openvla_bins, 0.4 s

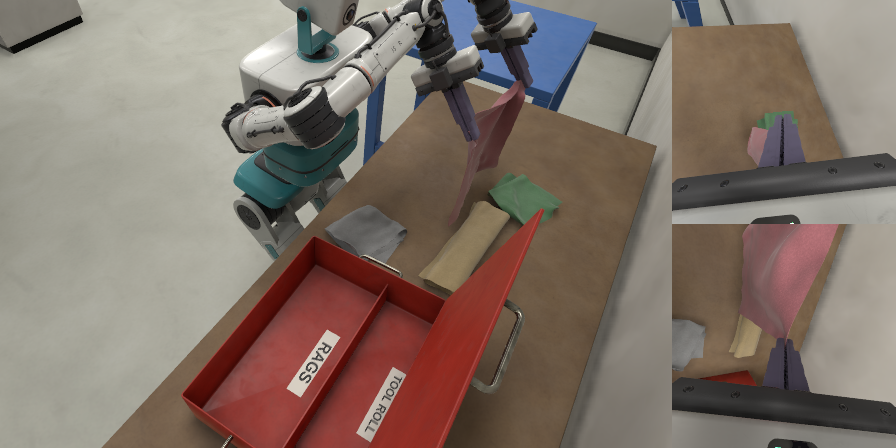R 285 -190 960, 47 79 40, 75 -12 -65, 2. L 449 -339 1087, 58 59 56, 57 20 -80, 2. Base. Camera 904, 1 -65 -76

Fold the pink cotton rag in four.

128 130 128 128 128 128 0 130 128 130 128 127 129 5 128 128 128
